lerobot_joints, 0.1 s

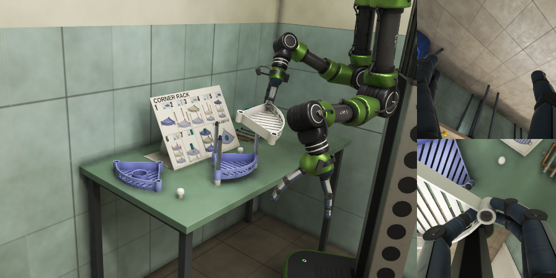R joints -19 -12 128 29 -96 111, 387 -84 270, 17 -13 -98, 4 -99 13, 14, tips 0 -17 145, 12 13 146, -12 15 146. L joints 50 -15 110 -27 -105 -44, 245 489 147, 22 24 -94, -97 -8 -25, 126, tips 0 75 145, 12 -74 147, -12 -74 147. Torso joints 734. Base. Camera 314 1475 660, 18 -92 -34, -98 -21 5
{"right_j1.pos": -19.4, "right_j2.pos": -11.6, "right_j3.pos": 127.7, "right_j4.pos": 28.5, "right_j5.pos": -96.5, "right_j6.pos": 111.2, "right_grip.pos": 11, "right_thumb_x.pos": 0.0, "right_thumb_y.pos": -16.9, "right_thumb_z.pos": 145.1, "right_index_x.pos": 11.5, "right_index_y.pos": 13.4, "right_index_z.pos": 146.1, "right_middle_x.pos": -11.5, "right_middle_y.pos": 14.6, "right_middle_z.pos": 145.7, "left_j1.pos": 50.2, "left_j2.pos": -14.7, "left_j3.pos": 109.7, "left_j4.pos": -26.7, "left_j5.pos": -105.2, "left_j6.pos": -44.1, "left_grip.pos": 100, "left_thumb_x.pos": 0.0, "left_thumb_y.pos": 75.2, "left_thumb_z.pos": 145.4, "left_index_x.pos": 11.5, "left_index_y.pos": -74.1, "left_index_z.pos": 146.5, "left_middle_x.pos": -11.5, "left_middle_y.pos": -74.1, "left_middle_z.pos": 146.5, "t1.pos": 734.3, "forward.pos": 0.0, "left.pos": 0.0, "turn_left.pos": 0.0}

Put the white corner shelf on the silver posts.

{"right_j1.pos": -19.0, "right_j2.pos": -10.3, "right_j3.pos": 126.6, "right_j4.pos": 28.1, "right_j5.pos": -89.6, "right_j6.pos": 127.3, "right_grip.pos": 0, "right_thumb_x.pos": 0.0, "right_thumb_y.pos": 7.8, "right_thumb_z.pos": 133.1, "right_index_x.pos": 11.5, "right_index_y.pos": -5.0, "right_index_z.pos": 138.4, "right_middle_x.pos": -11.5, "right_middle_y.pos": -3.1, "right_middle_z.pos": 138.8, "left_j1.pos": 50.2, "left_j2.pos": -14.7, "left_j3.pos": 109.7, "left_j4.pos": -26.7, "left_j5.pos": -105.2, "left_j6.pos": -44.1, "left_grip.pos": 100, "left_thumb_x.pos": 0.0, "left_thumb_y.pos": 75.2, "left_thumb_z.pos": 145.4, "left_index_x.pos": 11.5, "left_index_y.pos": -74.1, "left_index_z.pos": 146.5, "left_middle_x.pos": -11.5, "left_middle_y.pos": -74.1, "left_middle_z.pos": 146.5, "t1.pos": 734.3, "forward.pos": -0.1, "left.pos": 0.2, "turn_left.pos": 0.0}
